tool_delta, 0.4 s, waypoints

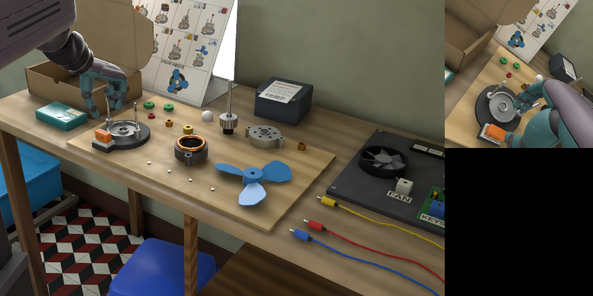R -238 479 955, 3 100 2, 61 -3 79, 40, tips 15 20 124, 23 74 125, 6 74 125, -10 41 66, -22 39 59. Base. Camera 583, 2 51 86, 100 -3 0

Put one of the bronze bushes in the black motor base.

R481587468502502477499t500500500i500500500m500500500r500500500l500500500 B500500500
